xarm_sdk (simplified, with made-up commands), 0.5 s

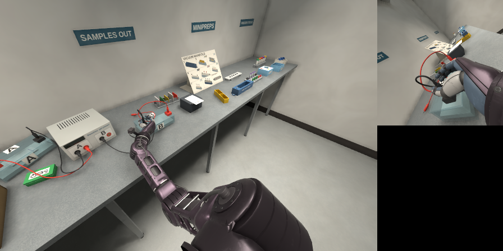R 641 -344 114, 97 -24 0, -24 -97 1, 21, tips 13 23 105, 20 56 106, 6 57 105, -9 33 54, -18 33 48. Base. Head -50 40. Camera 105 -67 543, 49 -58 -65, -77 -64 0
arm.set_servo_cartesian([640.7, -344.0, 114.2, 107.6, -89.3, 58.3])
arm.set_gripper_position(223)
arm.move_thumb(13.0, 22.5, 104.6)
arm.move_index(20.0, 55.9, 105.6)
arm.move_middle(5.6, 56.5, 105.0)
arm.move_ring(-8.5, 33.0, 53.5)
arm.move_little(-18.4, 33.5, 48.5)
base.move(0.0, 0.0, 0.0)
head.move(-50.2, 40.4)

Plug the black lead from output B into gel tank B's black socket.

arm.set_servo_cartesian([643.8, -344.4, 113.4, 107.9, -89.3, 58.0])
arm.set_gripper_position(119)
arm.move_thumb(13.0, 27.5, 104.5)
arm.move_index(19.9, 49.8, 105.5)
arm.move_middle(5.5, 51.5, 105.0)
arm.move_ring(-8.5, 33.5, 55.2)
arm.move_little(-17.8, 32.5, 50.5)
base.move(0.1, 0.1, 0.0)
